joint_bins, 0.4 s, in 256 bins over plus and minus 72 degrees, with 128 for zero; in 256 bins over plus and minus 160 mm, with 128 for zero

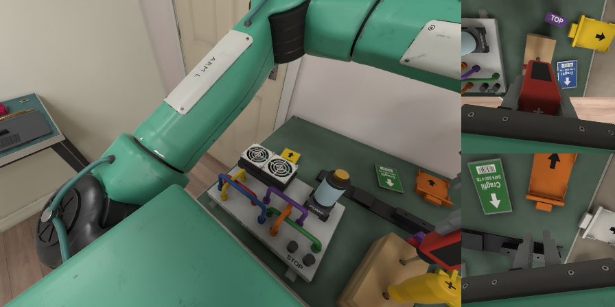R joints 102 34 -96 80 -81 92 23, 685 -208 113, 0 0 -100, 39 -92 0, 16. L joints 118 -1 -90 96 118 -87 -94, 409 -145 206, 0 0 -100, -16 -99 0, 42. Torso joints 479. Base. Camera 115 53 472, 51 48 -71, 68 -73 0

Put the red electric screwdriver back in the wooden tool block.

128 128 128 128 128 128 128 36 125 128 125 131 125 132 130 51 128 128 128 128
